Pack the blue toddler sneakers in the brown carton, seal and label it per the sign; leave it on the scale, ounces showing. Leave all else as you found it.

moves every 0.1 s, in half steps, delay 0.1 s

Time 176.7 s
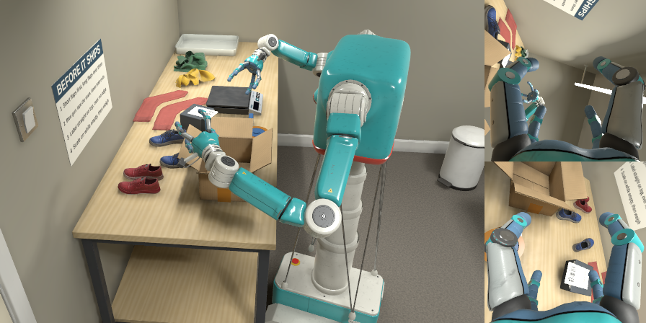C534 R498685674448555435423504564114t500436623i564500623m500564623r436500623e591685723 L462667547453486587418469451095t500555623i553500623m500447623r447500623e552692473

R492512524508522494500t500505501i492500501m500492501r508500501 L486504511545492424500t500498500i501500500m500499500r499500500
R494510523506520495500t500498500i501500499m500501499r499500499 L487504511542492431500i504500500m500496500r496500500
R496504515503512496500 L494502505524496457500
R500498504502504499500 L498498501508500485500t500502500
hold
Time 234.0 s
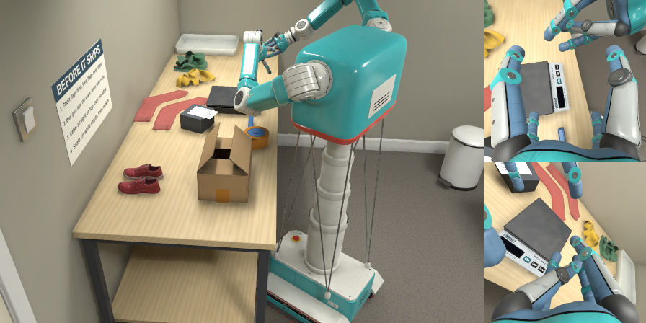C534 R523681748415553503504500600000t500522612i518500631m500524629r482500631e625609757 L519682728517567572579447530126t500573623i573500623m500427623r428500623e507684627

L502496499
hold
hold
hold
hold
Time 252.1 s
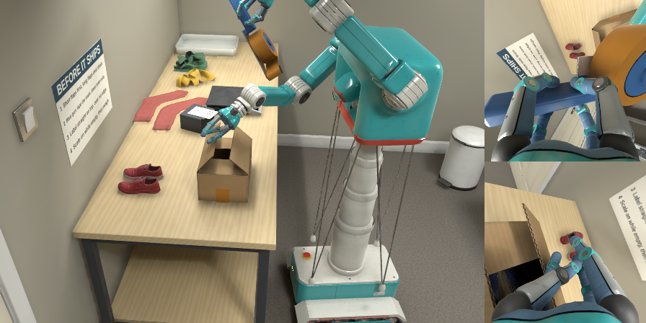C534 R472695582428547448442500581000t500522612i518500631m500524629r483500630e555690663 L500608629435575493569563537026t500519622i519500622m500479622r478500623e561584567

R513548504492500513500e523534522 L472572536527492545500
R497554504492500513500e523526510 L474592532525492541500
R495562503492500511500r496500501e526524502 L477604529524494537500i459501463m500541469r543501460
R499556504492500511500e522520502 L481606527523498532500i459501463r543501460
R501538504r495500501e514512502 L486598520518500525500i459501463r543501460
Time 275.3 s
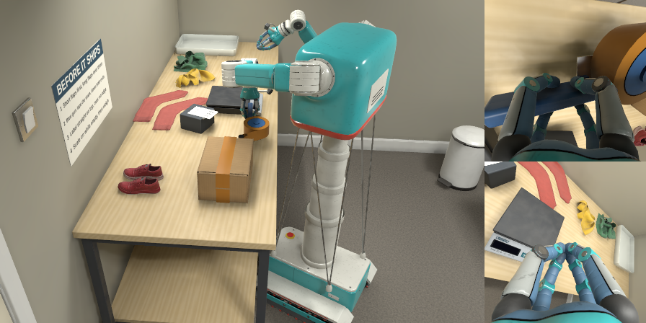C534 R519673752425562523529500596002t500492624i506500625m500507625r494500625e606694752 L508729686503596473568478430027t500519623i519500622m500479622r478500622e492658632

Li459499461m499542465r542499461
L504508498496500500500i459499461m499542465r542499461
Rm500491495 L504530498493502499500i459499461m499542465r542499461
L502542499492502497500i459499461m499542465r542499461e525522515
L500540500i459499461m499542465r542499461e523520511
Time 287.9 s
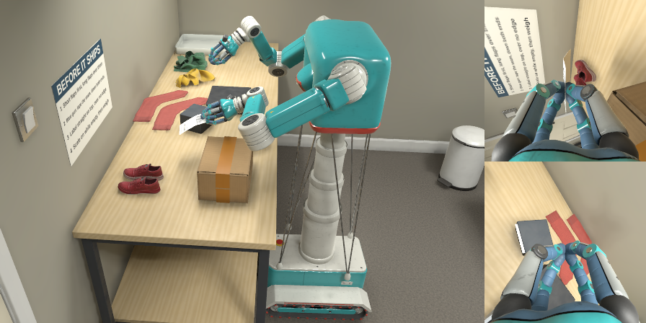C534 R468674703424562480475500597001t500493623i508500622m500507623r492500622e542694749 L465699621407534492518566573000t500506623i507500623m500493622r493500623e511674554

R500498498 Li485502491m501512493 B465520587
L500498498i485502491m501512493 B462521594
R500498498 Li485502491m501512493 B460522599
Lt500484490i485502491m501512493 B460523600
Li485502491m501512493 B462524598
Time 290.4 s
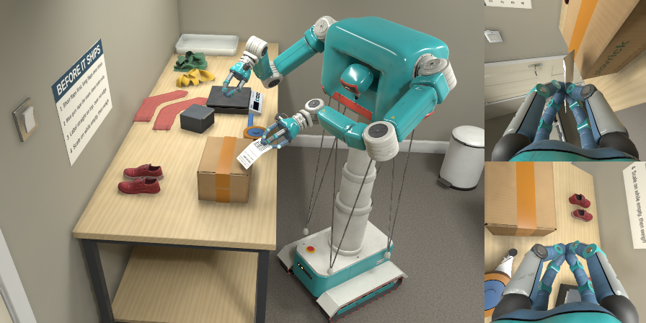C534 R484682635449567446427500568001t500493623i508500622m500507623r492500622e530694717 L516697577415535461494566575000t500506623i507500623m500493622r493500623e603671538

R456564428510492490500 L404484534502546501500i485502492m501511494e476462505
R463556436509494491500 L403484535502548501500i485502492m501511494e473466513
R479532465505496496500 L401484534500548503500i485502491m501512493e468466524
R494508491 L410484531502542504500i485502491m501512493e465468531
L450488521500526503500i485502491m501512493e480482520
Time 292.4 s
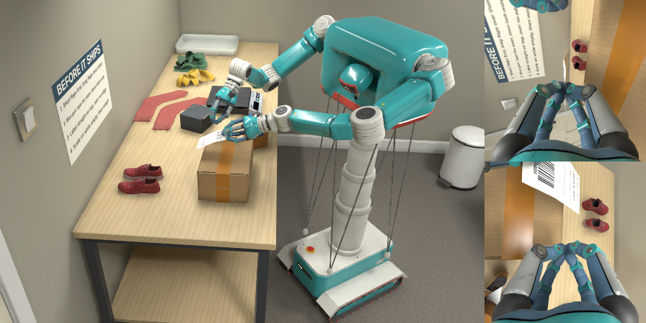C534 R475698615457574449423500564001t500493623i508500622m500507623r492500622e527692701 L485697588406534508530566568000t500506623i507500624m500493622r493500623e594661544

R505512452 L523530499500502500500i485502491m502511494
R505512452 L527524500i485502491m502511494
R505512452500500500500 L528522498i485502491m502511494e515518489
R505510452 L528520498i485502491m502511494e518518489
R502510452 L528518498i485502491m502511494e518518489
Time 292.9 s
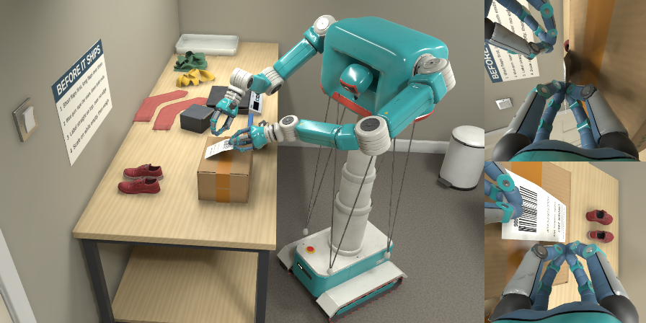C534 R476702601457574449424500565001t500493623i508500622m500507623r492500622e528690690 L492706587407534509531566568000t500506623i507500624m500493622r493500623e598669542

R502510452 L527516497i485502491m502511494e520520490
R503518458 L520510500i485502491m502511494e516514492
R502528467 Li485502491m502511494e505504496
R502534480 L502498501i485502491m502511494
R503530490 Li485502491m502511494
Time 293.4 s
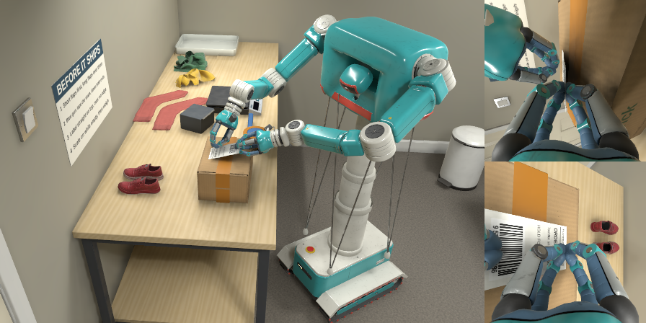C534 R476709589457574449424500565001t500493623i508500622m500507623r492500622e530688680 L496709587407534509531566568000t500506623i507500624m500493622r493500623e602672540

R504528495 Li485502491m502511494
R503526500 Li485502491m502511494
R502524501 Li485502491m502511494
Lt500484490i486502492m502510494r516500490
Rt500503498r499500500 Lt500492496i493501497m501505498r508500496
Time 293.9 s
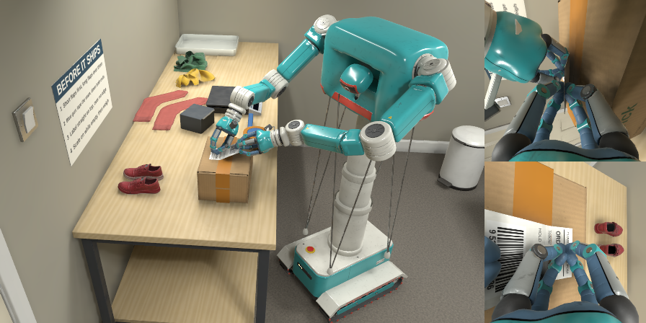C534 R476713588456574449424500564002t500492623i508500622m500508623r496500620e532689679 L496709587407534509531566568000t500505623i507500624m500493623r493500623e602672540

Rm500495497 Lt500501500i501500500m500500499r499500500
Lt500502500i501500500m500499500r498500500
Rr498500500 Lt500503500i503500500m500497500r497500500
L500498500t500504500i504500500m500496500r496500500
Rt500503498 Lt500510500i509500499m500491500r491500500
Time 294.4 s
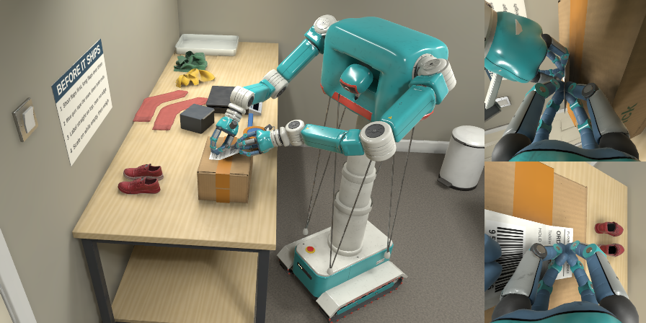C534 R476713588457574449423500564003t500492623i508500622m500508623r496500620e532689679 L496709587407534509531566568004t500507623i509500624m500490623r492500623e602672540

Rm500496498 Lt500521499i516500499m500483500r480500500
Rt500502499 Lt500525499i515500499m500486500r476500500
Rt500511493i484500490m500483489r510500493 Lt500526500r473500501
Rt500519487i474500480m500473479r520500484 Lt500527503i505500500r471500503
Rt500521486i472500478m500470476r524500481 Lt500526505r470500505
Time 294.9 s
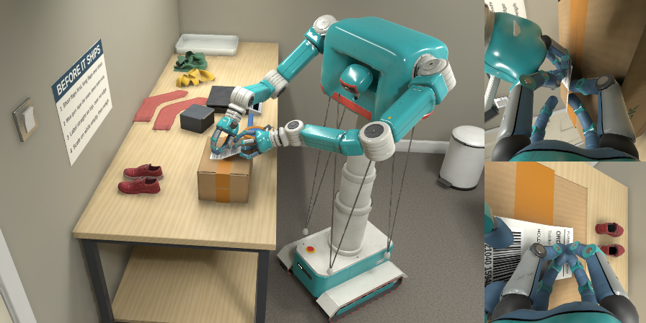C534 R477713588457574448423500564001t500493622i506500621m500507622r497500619e532689679 L496709587406534509531566568032t500520618i525500623m500475623r484500618e602672540

Ri472500478 Lt500504503r478500502
Rm500470477 Lt500491502r487500501
Rt500521486r523500481 Lt500489501r490500501
Rm500470476r524500481 Lt500501500i498500500m500502500r493500501
Ri472500478 L500504493500498500500t500500498i491500497m500509497r506500499
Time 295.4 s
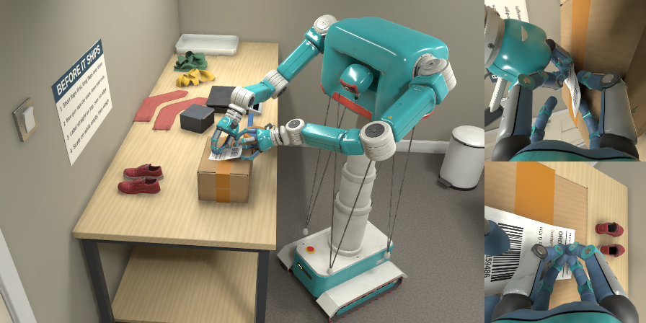C534 R477713588457574448424500564000t500494622i506500622m500507622r497500619e532689679 L496708588406534510531566568042t500529623i526500623m500474623r465500622e602672540

Rt500521485i471500477m500469475 Lt500496498i485500495m500514495r514500497
Rt500515490i479500485m500477484r517500488 Lt500492497i485500494m500514494r516500496
Rt500508495i488500493m500486492r508500495 Lt500491498i491500496r514500496
Rt500502499i497500499m500495498r499500501 Lt500493498m500504498r510500497
Ri497500498r499500500 Lt500502503i516500506m500485506r494500504
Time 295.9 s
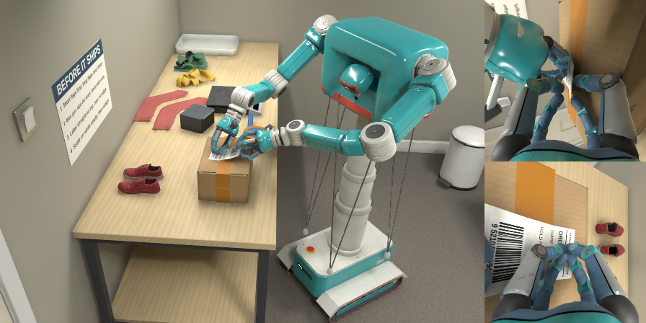C534 R477713588457574449424500564001t500492623i506500623m500507623r497500620e532689679 L497709587406534509530566568021t500523620i510500617m500489617r481500618e602673540

Rt500508496i490500494m500488494r506500497 Li516500506
Rt500516489i478500484m500476483r517500487 Lm500487505
Rt500523484i470500475m500468474r525500479 Lt500502501
L498500499
L497500498
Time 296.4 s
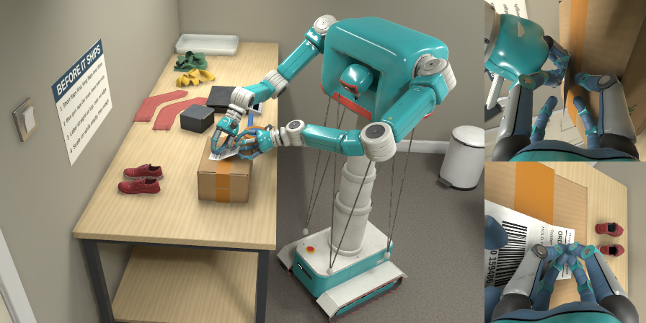C534 R477713588456574448424500564000t500493623i506500622m500507623r498500620e532689679 L496709587406534509530566568039t500526623i525500623m500474623r474500623e602673540

Ri471500477r524500480 L495500496
Rt500522485r525500480
hold
Ri471500476
Rt500525481i467500470m500465469r529500474 L502498501
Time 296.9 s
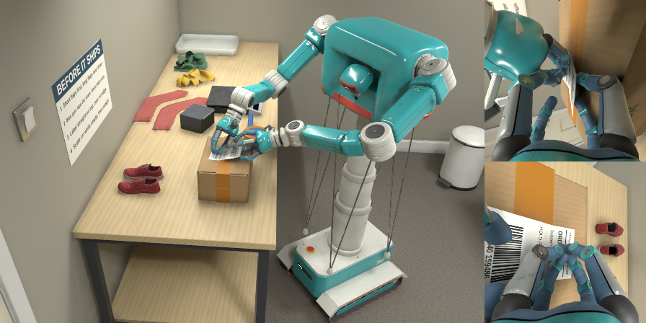C534 R477713588456574448424500564000t500493623i506500622m500507623r498500620e532689679 L496709587406534509530566568039t500527623i526500623m500474623r474500623e602673540

R498518503t500531472i461500457m500459455r535500461 L516496499
Rt500532471i460500455m500458453r535500459 L531496495
Rr535500459 L544494495e526496472
L552492496
L559488494
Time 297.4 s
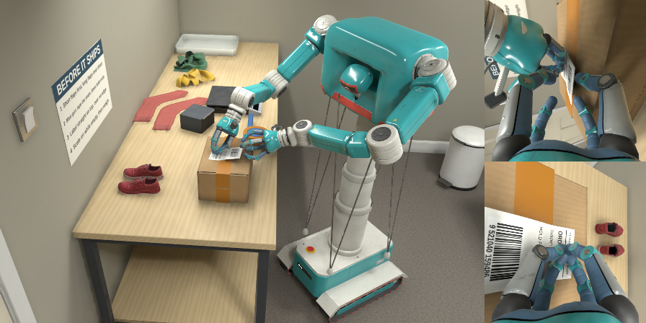C534 R477713588456574448424500564000t500494623i505500622m500506623r498500620e532689679 L504708586406534509530567568039t500527623i526500623m500474623r474500623e606673536

R498516503 L559488486t500496500i497500500m500504500r503500500
R499500504 L539484457t500495500i496500500m500505500r504500500
R505484504 L515478425t500491500i492500500m500509500r508500500e540464455
R524482500 L506476410t500491500i491500500m500508500r509500500e539456457
R541492498i461500455m500459453 L507474411t500492497i489500496m500512495r511500496e540460462
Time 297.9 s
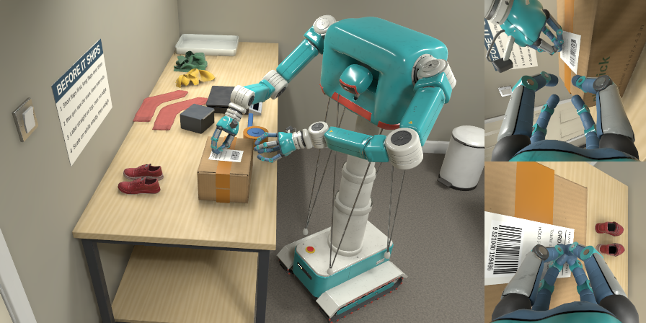C534 R477712588457574449424500565000t500494623i505500622m500506623r498500620e532689679 L514704574406534509530566568026t500520623i521500623m500480623r479500623e617669525

R533514499 L510474411t500497500i498500500m500503500r502500500e542462466
R513526499 L507476416t500496501i497500501m500504501r503500501
R503522500 L503486448t500498501m500501502r501500502
R503514502 Lt500495501i496500501m500504501r503500501
R504498501e495498504 L498498499t500495500i495500500m500505500r505500500
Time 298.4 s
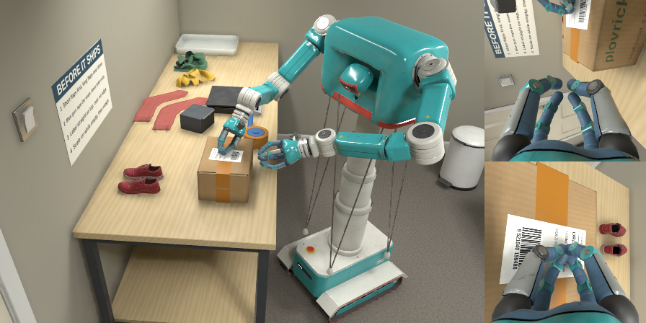C534 R483713588456573448424500565000t500494623i505500622m500506623r499500620e535692680 L516699555406534509531566568012t500512623i514500623m500487623r486500623e627660517

R510484500 Lt500495500i494500500m500506500r505500500
R528482498 Lt500494500i494500500m500506500r505500500
R544490497 Lt500494500i494500500m500506500r505500500
R533514499 Li493500499m500505499r506500499
R513528499 Lr507500500
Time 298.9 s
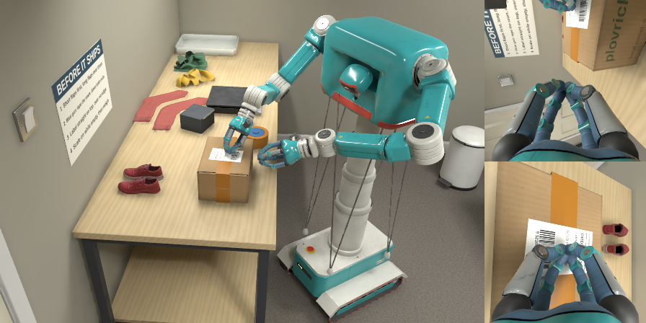C534 R489712587457574449424500565000t500494623i505500622m500506623r498500620e535693680 L516699555406534509531566568000t500506625i509500625m500493625r490500624e627660517

R502522501 Lt500493496i491500495m500509495r508500496
R502514501 Lt500494497i492500496m500508497r506500497
R502498501 Lt500495497m500507497
R507484500 Lt500494497i491500496m500508496r507500496
R528482498 Lt500495497i492500496
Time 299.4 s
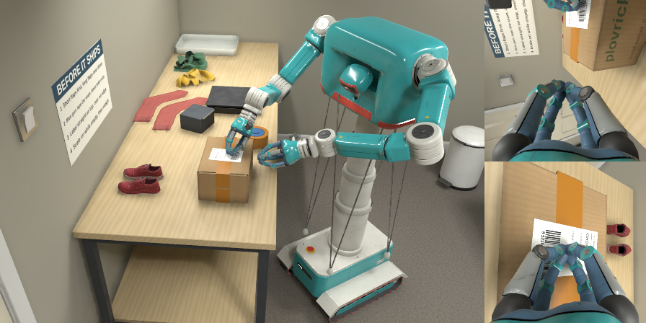C534 R490713587457575449424500565000t500494623i505500622m500506623r498500620e537694680 L516699555406534509531566568000t500505625i508500625m500494625r491500625e627660517

R544490497 L503496502
R533514499e511512505
R510528500 Lt500494496i491500495m500508495
R502522501
R502514501 Lt500494497
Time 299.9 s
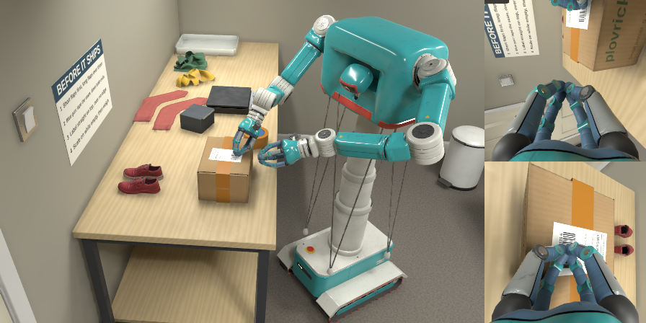C534 R496713586456573448424500565000t500494623i505500622m500506623r499500620e539696680 L516699555406534509530566568000t500506624i508500625m500494624r492500624e627660517

R500496500
R500474503 Li492500496r507500496
R501452513 Lm500508496
R504442525
R505442534
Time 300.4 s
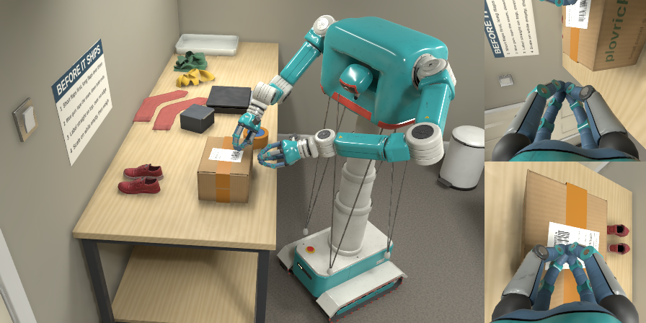C534 R496707588457574449424500565000t500494623i505500622m500506623r498500620e538695680 L516699555406534509531566568000t500505624i508500625m500494624r492500624e627660517

R504446535 Lt500495497
R502466521
R501488508
Rt500527477i465500464m500463462r531500468 Li493500496
Rt500522483i471500474m500469473r525500478 Lt500495497
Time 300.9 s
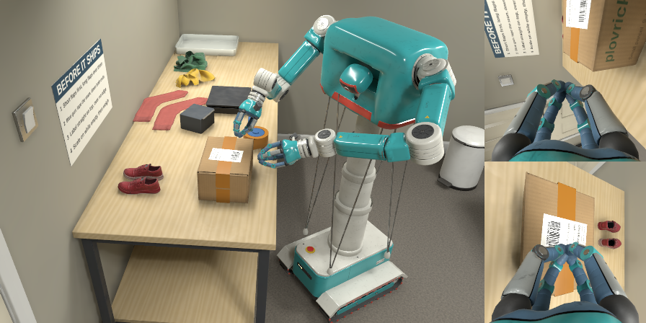C534 R497698594457574449424500565000t500494623i505500622m500506623r498500620e535694683 L516699555406534509531566568000t500506624i508500625m500494624r492500624e627660517

Rt500516489i478500483m500476482r518500486
Rt500509494i487500491m500485490r510500494
Rt500502498i497500498m500495497r500500499 L503496502
Rt500502498i498500498m500496497r499500500 Lr506500496
R502496501t500502498m500495497
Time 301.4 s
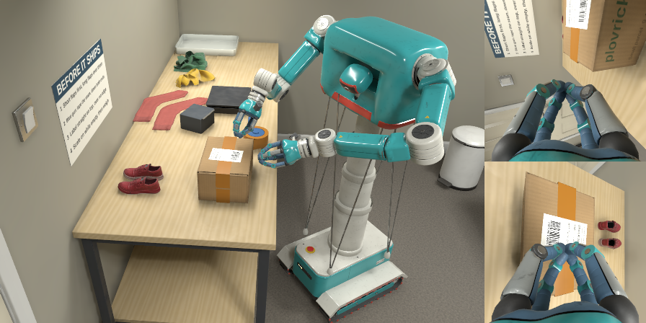C534 R497699594457574449424500565003t500491623i507500623m500508624r497500620e535694683 L516699555406534509531566568000t500506624i508500624m500494624r492500624e627660517

Li493500496r506500497
hold
Ri496500498 Lm500507496
Lt500496497 E491500
E468500
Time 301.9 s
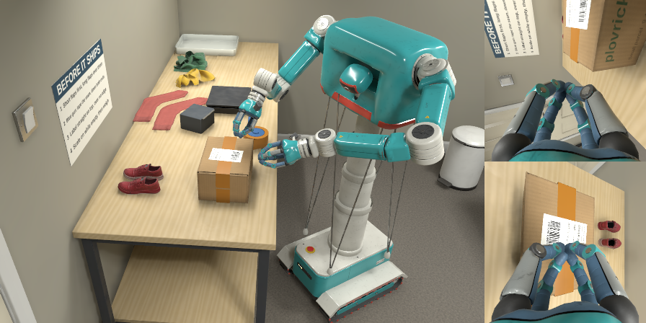C534 R497698594457574449424500565004t500491623i507500622m500509624r496500620e535694683 L516699555406534509531566568000t500506624i508500624m500494624r491500624e627660517

E435500
E406500
Ri495500498 Li494500497 E391500
Rm500495497 E395500
E417500
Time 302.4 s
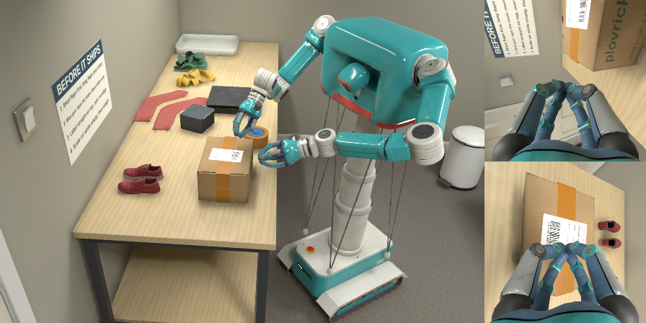C534 R497698594457574449424500565004t500491623i507500622m500509624r496500620e535694683 L516699555406534509531566568000t500506623i508500624m500494624r491500624e627660517

hold
Ri495500498
hold
hold
hold
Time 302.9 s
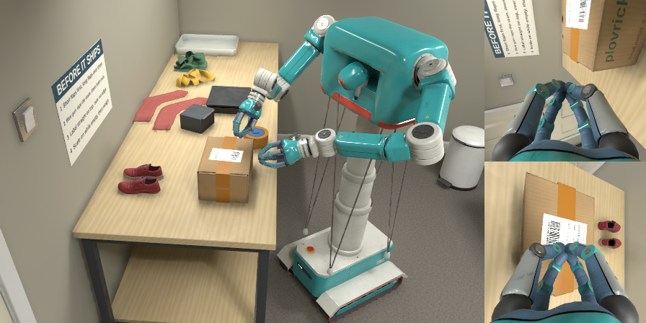C534 R497698594457574449424500565005t500491623i507500623m500509623r496500620e535694683 L516699555406534509531566568000t500506623i508500624m500494624r491500624e627660517

hold
Ri494500497
B498500498
B491500487
Ri494500498 B479501469
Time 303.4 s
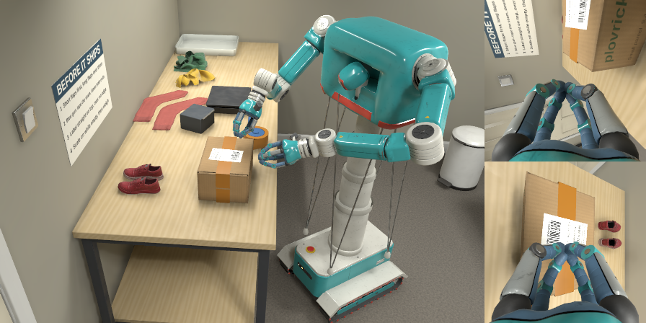C534 R497699595457574449424500565005t500491623i506500623m500509623r496500620e536694683 L516699555406534509531566568000t500506623i508500624m500494624r491500624e627660517

R504494506 L506492506 B467501454
Re494498506 L506492508 B459499445
Li495500497 B458498438
R500498500t500504498 Lm500506497 B461497434
B468496437
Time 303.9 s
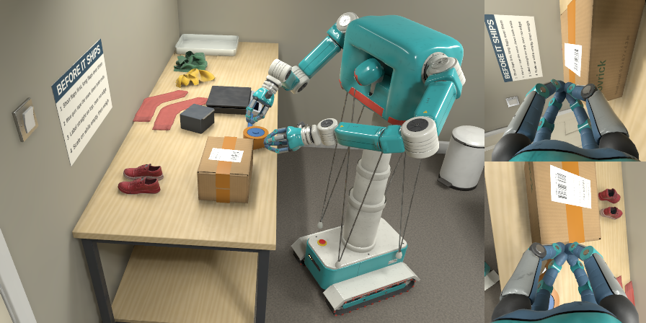C534 R509698622449574456434500575005t500491623i506500623m500509623r495500621e557694702 L522699581409534523540566563000t500506623i508500624m500494624r491500624e626660525

Lm500506496 B479495449
B493494462
B508493469
R494502500 B523493471
B536493472
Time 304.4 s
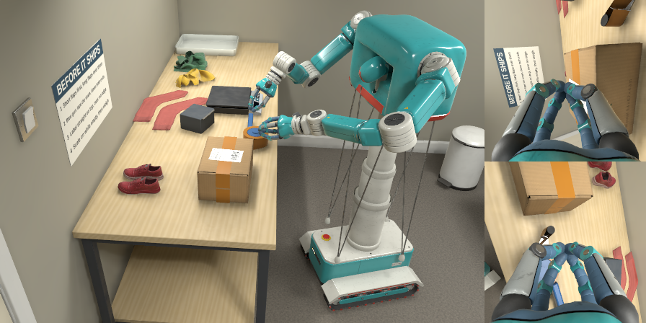C534 R508698646443574465447500585005t500491623i506500623m500509623r495500621e571694718 L514699603414534537550567556000t500506623i508500624m500494623r491500624e612660532

B546493470
L497500497 B553493463
B555492460
B552491462
B546490471
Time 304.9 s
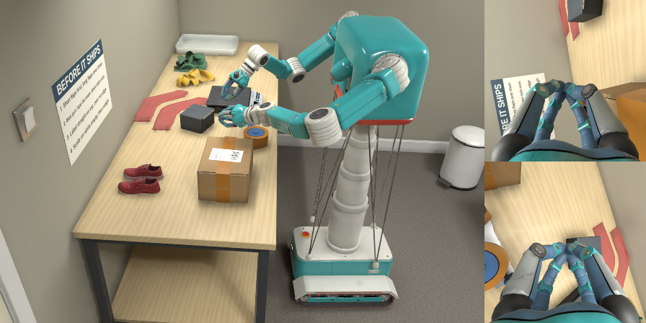C534 R479699672437574477466500594005t500491623i506500623m500509623r495500621e558694729 L476699628423534554561566544000t500506623i508500624m500494623r491500624e559660538

B537489484
R505494497 L506496498t500496497 B524488498
B509486513
hold
Rm500494497 L509492496t500496498
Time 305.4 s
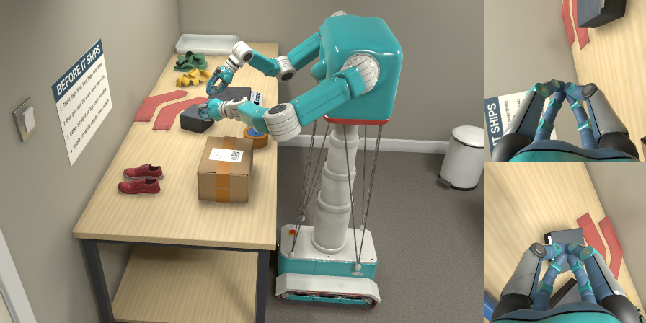C534 R466699680436574481472500596005t500491623i506500623m500509623r495500621e548694734 L460700637427534559563566540000t500506623i508500624m500494623r492500624e531660545

hold
Li495500497
hold
hold
Lr505500497
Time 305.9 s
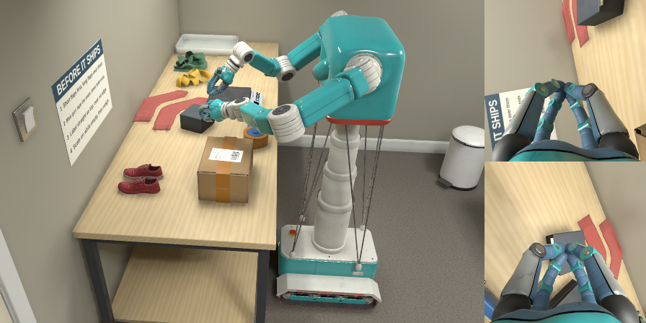C534 R466698679436574481472500596005t500491623i506500623m500509623r495500621e547694733 L461699637427534559563566540000t500506623i509500623m500494623r492500624e533660544

hold
hold
R533510538500506500500 B500500500
R564526575500512500500t500505498
R575534592500514500500
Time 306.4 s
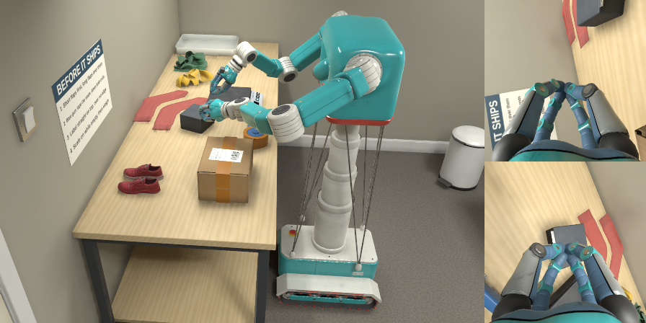C534 R471700686435574484475500597005t500491623i506500623m500509623r495500621e550696736 L461699637427534559563566540000t500506623i509500623m500494623r491500623e532660544

R573532588500512500500e574540566
R570532585502512499500
R572532587502514499500 L502496499
R573532588499514498500t500504498
R572532587500514500500e597516557
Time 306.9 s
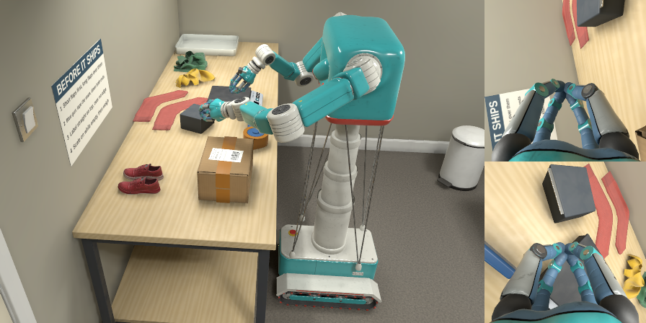C534 R491710711434575492488500599004t500491623i506500623m500509623r495500621e572707753 L461699637427534559563566540000t500506623i509500623m500494623r491500623e532660544

R572532587500512500500
R572532587500512500500 L502498499
R572532587500514500500
R572532587500514500500
R570532588501514502500e613478537
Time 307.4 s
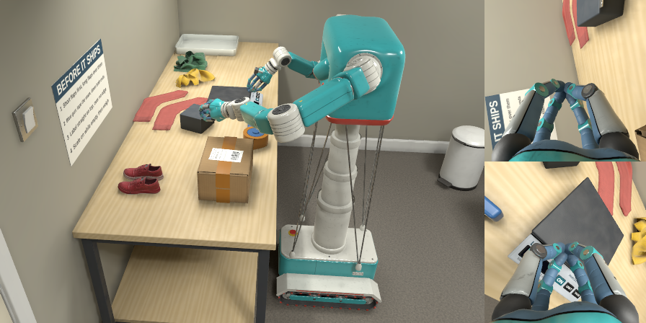C534 R510720735433575500501501600004t500491623i506500623m500509623r495500621e601710767 L461699637427534559563566540000t500506623i509500623m500494623r491500623e532660544

R565528581501512502500e604470531
R541516549502508499500
R514504517
hold
R499498498500500500500
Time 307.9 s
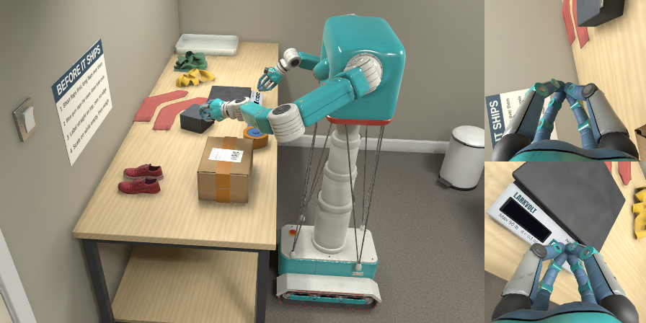C534 R521725750433574506508500600004t500491623i506500623m500509623r495500621e622705773 L461699637427534559563566540000t500506623i509500623m500494623r491500623e532660544

hold
hold
hold
hold
hold
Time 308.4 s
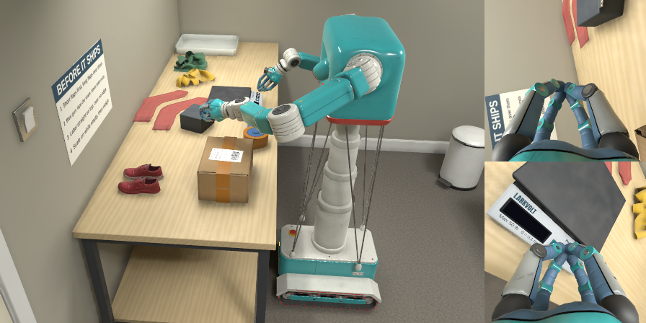C534 R521725749433574505508500600004t500491623i506500623m500509623r495500621e622705773 L461699637427534559563566540000t500506623i509500623m500494623r491500623e532660544

R494526502
R486552505
R486552505
R488538501
R491528501m500493497
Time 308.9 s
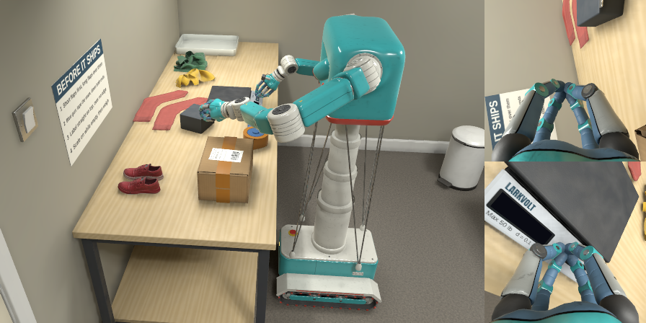C534 R518735750433574505508500600004t500491623i506500623m500509623r495500621e622707770 L461699637427534559563566540000t500506623i509500623m500494623r491500623e532660544

R494520502
R498512501t500510495i487500492m500485492r509500495
R498510501t500522485i470500475m500469476r525500480e499500503
R503496501t500532472i461500455m500459455r536500461e500496507
R508478502t500532471i461500453m500459453r536500459e501494509
